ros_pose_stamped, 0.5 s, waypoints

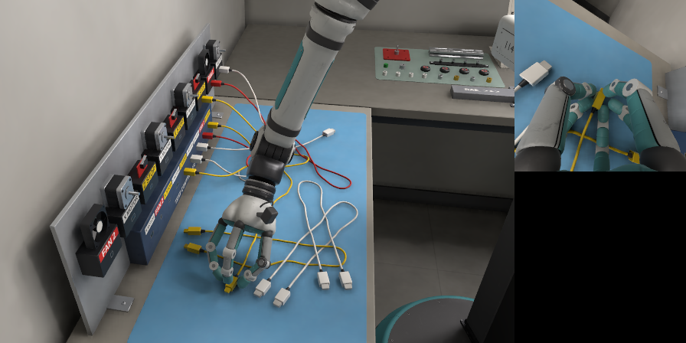R 692 114 21, 39 65 -65, 70 -67 -24, 24, tips 0 -23 145, 20 -7 145, 13 16 145, -5 16 143, -14 -11 143. Camera 723 708 688, -10 -80 -59, -99 14 -1
pose: {position: {x: 0.6925, y: 0.1142, z: 0.0208}, orientation: {x: -0.854, y: -0.312, z: -0.324, w: 0.261}}
gripper: {position: 0.0243}
thumb: {thumb_x: 0.0000, thumb_y: -0.0230, thumb_z: 0.1453}
index: {index_x: 0.0198, index_y: -0.0067, index_z: 0.1447}
middle: {middle_x: 0.0126, middle_y: 0.0163, middle_z: 0.1447}
ring: {ring_x: -0.0051, ring_y: 0.0159, ring_z: 0.1428}
little: {little_x: -0.0144, little_y: -0.0106, little_z: 0.1431}

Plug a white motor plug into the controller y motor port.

pose: {position: {x: 0.6905, y: 0.1139, z: 0.0169}, orientation: {x: -0.855, y: -0.311, z: -0.322, w: 0.261}}
gripper: {position: 0.0499}
thumb: {thumb_x: 0.0000, thumb_y: -0.0287, thumb_z: 0.1463}
index: {index_x: 0.0273, index_y: -0.0091, index_z: 0.1465}
middle: {middle_x: 0.0169, middle_y: 0.0230, middle_z: 0.1469}
ring: {ring_x: -0.0273, ring_y: 0.0324, ring_z: 0.1487}
little: {little_x: -0.0400, little_y: -0.0103, little_z: 0.1482}
